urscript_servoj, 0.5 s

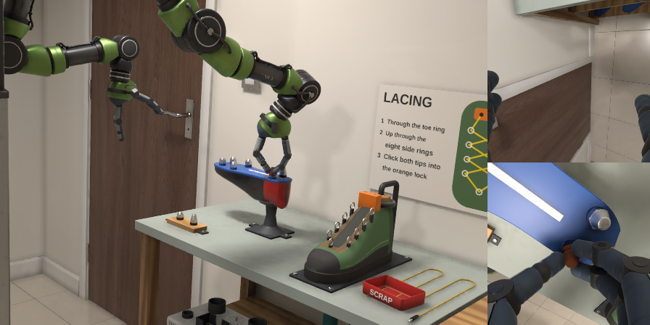R joints -5 38 37 23 -107 36, 608 -135 969, 2 0 -100, 86 -51 2, 4, tips 0 -12 144, 12 11 145, -12 8 145. L joints 9 -24 126 0 -110 0, 362 263 1037, 53 8 -85, -84 -13 -53, 126, tips 0 75 145, 12 -74 147, -12 -74 147. Torso joints 845. Base. Camera -212 -1488 1287, 47 86 -19, 88 -46 6
servoj([-0.0861, 0.6699, 0.6484, 0.3992, -1.8677, 0.6331]) # right
rq_move(246) # right
set_thumb([0.000, -0.012, 0.144]) # right
set_index([0.012, 0.011, 0.145]) # right
set_middle([-0.012, 0.008, 0.145]) # right
servoj([0.1518, -0.4190, 2.2005, 0.0014, -1.9174, -0.0010]) # left
rq_move(0) # left
set_thumb([0.000, 0.075, 0.145]) # left
set_index([0.012, -0.074, 0.147]) # left
set_middle([-0.012, -0.074, 0.147]) # left
set_torso([0.845])
set_base([0.000, 0.000, 0.0000])

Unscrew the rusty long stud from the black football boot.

servoj([-0.2105, 0.6933, 0.6102, -0.2939, -1.9004, -0.4722]) # right
rq_move(255) # right
set_thumb([0.000, -0.004, 0.140]) # right
set_index([0.012, 0.005, 0.143]) # right
set_middle([-0.012, 0.004, 0.143]) # right
servoj([0.1535, -0.4204, 2.2023, 0.0018, -1.9175, -0.0028]) # left
set_base([0.000, 0.000, 0.0003])
